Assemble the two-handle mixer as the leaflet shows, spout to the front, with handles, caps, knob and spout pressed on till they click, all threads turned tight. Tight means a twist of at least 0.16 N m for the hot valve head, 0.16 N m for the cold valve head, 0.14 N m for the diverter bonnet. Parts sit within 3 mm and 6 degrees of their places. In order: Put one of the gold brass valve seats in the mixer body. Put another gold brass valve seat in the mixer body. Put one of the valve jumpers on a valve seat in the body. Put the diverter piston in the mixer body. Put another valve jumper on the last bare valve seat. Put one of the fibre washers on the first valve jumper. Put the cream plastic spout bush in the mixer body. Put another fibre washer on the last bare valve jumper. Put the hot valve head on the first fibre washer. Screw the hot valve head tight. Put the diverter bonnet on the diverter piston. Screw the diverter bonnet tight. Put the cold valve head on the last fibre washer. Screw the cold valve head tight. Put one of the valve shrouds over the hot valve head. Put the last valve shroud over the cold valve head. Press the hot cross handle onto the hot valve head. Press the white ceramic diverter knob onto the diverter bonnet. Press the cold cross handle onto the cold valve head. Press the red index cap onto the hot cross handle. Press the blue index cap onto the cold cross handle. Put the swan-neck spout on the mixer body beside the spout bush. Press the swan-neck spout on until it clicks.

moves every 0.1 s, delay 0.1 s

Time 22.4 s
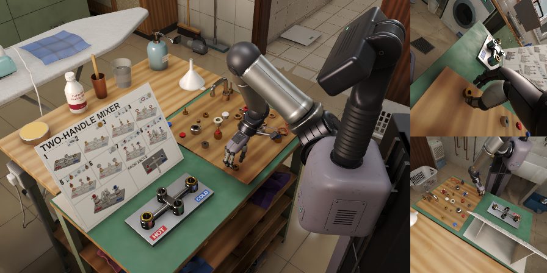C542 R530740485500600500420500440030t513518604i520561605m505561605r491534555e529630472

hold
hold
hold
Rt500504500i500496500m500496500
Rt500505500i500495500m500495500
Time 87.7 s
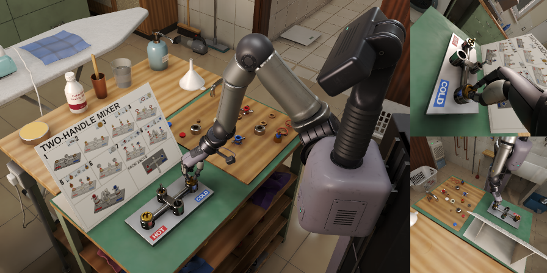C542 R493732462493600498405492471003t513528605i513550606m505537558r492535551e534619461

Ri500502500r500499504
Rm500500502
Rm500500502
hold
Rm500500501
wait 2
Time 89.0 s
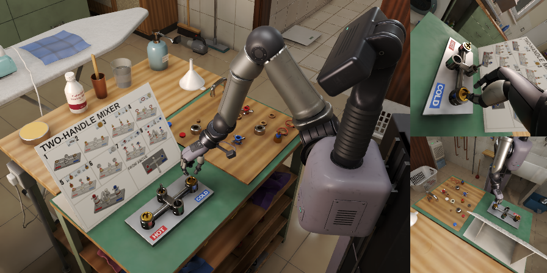C542 R493726462492600498405492471007t513525605i513554606m505536562r492534555e541614461

hold
hold
hold
hold
Rt499496501i500505501m500500504
Rt499485502i500517502m499504518
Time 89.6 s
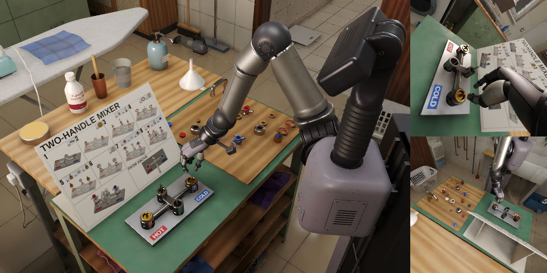C542 R493722462493600498405492471007t513525605i513554606m505536562r492534555e544612462

Rt499473501i502527501m499522536
Rt500469498i504528498m499541537
Ri504520496m501549524
Rt501487497m501532508
Ri504505499m501519501
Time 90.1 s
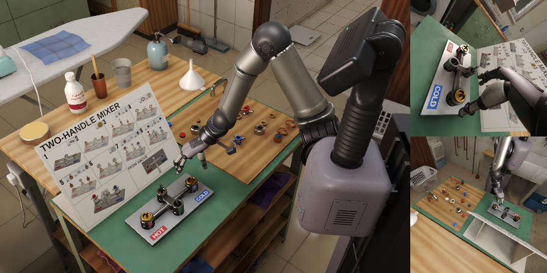C542 R493722462493600498405492471070t512495605i516584606m504571604r492534555e544612462

Ri503504499
R502499501t500504501i502497500m500495500
R508497509t500512502i501488501m500489500
R517495521500500499500t500512501i500487501m500489500
R529495534t500512500i500489500m500488500
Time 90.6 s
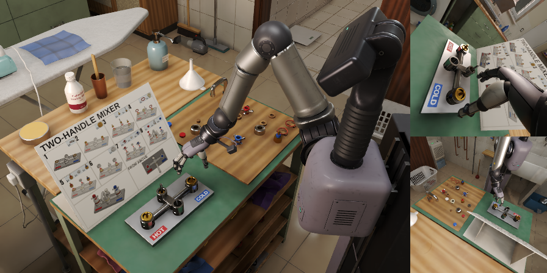C542 R494721463493600498405492471071t513497605i520580606m505581605r492534555e545612462

R538496544t500509500i500492500m500495500e524496522
R544498549500500499500t500503500i500497500m500495500e511498507
R547499550500500498500t500501500i500501500m500499500e494501494
R548499549t500504500i500500499m500497500r500500499e489504495
R549499549501500498500t499502500i500498500m500497500r500500501e493506506
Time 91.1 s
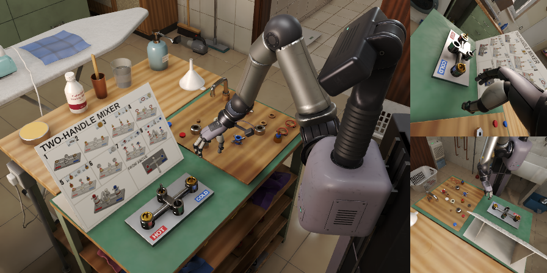C542 R509720481493600498405493471054t513506605i520572606m505572605r492534555e551610468

R551500549501500498500t500502500i500499500m500498500e501507517
R553501549501500498500t500503499i500498500m500497499r500501499e504509523
R554502547t500501500i500499500m500499500r500501500e498514524
R554502545501500498500t500503500i500497500m500498500r500500498e497516525
R555503543t500499500i501500500m500501500r500500501e502517529
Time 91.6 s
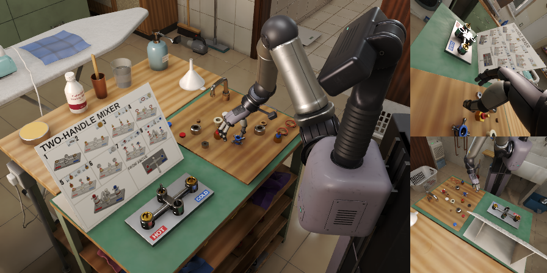C542 R529721501495600498404495471047t513510604i520570605m505569605r492534555e550614474

R556504542501500498500e509517533
R558506541501500498500i500501500r500500501e515519535
R559507540e518521536
R559508538501500498500e520523535
R559510536e522525535
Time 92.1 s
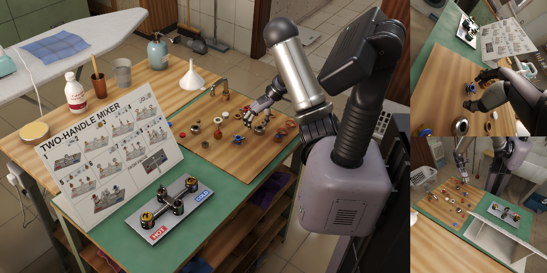C542 R552723518497600499404497471048t513509604i520570605m505570605r492534555e554621487

R559513534500500497500e524528534
R557517531e526530533
R546520525
R533521517501500499500
R519515509
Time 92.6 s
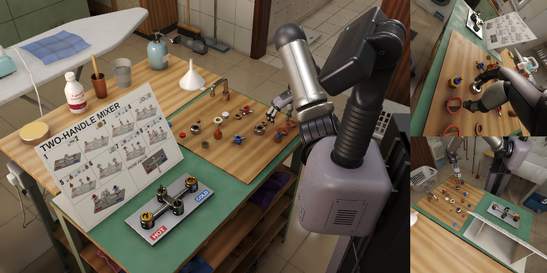C542 R574729531499600499404499471048t513509604i520570605m505570605r492534555e563631500

R509508503501500499500
hold
hold
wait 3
R499500499
R498500500
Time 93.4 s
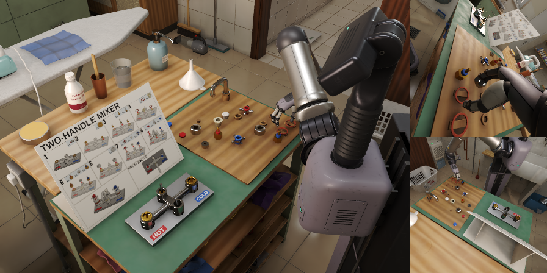C542 R577732532500600500404500471048t513509604i520570605m505570605r492534555e566635503

hold
hold
hold
hold
R500510499
R500520499
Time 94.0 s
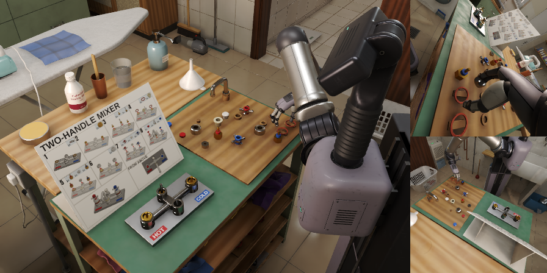C542 R577732532500600500404500471048t513509604i520570605m505570605r492534555e566635503

R500527499
R500528499
R500522498
R500516499
hold
